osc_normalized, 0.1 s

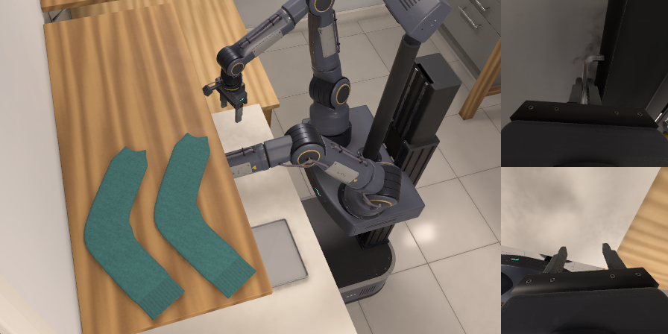R 407 -215 172, 0 1 -100, 35 -94 -1, 69. L 826 121 261, 91 0 -41, -41 0 -91, 10. Base. Camera 724 866 1466, -20 -54 -82, -95 30 3

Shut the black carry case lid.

[0.000, 0.000, 0.000, 0.000, 0.000, 0.000, -0.25, -0.018, 0.001, 0.004, 0.000, 0.000, 0.000, 0.87, 0.000, 0.000, 0.000]
